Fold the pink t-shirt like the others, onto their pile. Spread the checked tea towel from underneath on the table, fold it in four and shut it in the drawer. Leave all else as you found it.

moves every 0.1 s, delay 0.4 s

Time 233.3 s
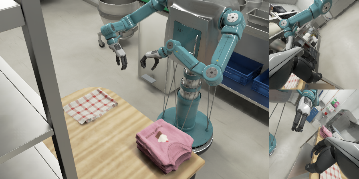C538 R480725600503600495553494415045t515517625i521577626m504577626e489696684 L523729601481598503594519471034t515478624i521429626m504428625e601699537

L517504476500486508500
L517504475501486508500
L517504474501486508500
L518504473500486508500
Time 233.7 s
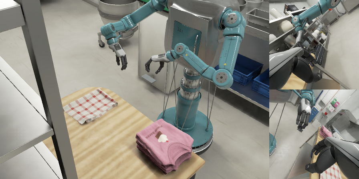C538 R480725600503600495553494415045t515517625i521577626m504577626e489696684 L528730593471596499595529489034t515478624i521429626m504428625e614704536

L518504472500485509500
L519504472499486510500e535498504
L519504472498488510500
L519505470496490511500
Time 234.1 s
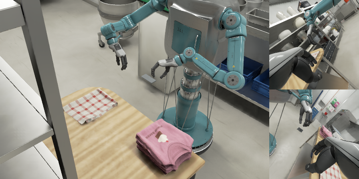C538 R480725600503600495553494415045t515517625i521577626m504577626e489696684 L535731582460591493591540509034t515478624i521429626m504428625e630707537

L518506469494491512500
L518506468492491512500e527490502
L518505467492492512500e522489500
L517505466493492512500e518490500
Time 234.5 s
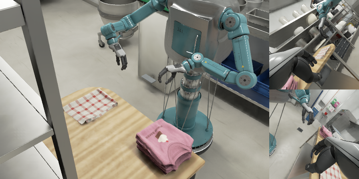C538 R480725600503600495553494415045t515517625i521577626m504577626e489696684 L543733570450585483581553525034t515478624i521428626m504428625e645706538

L516506466493492512500e514493501
L516505466493492512500e510494500
L515505467493493511500
L515506467494493511500
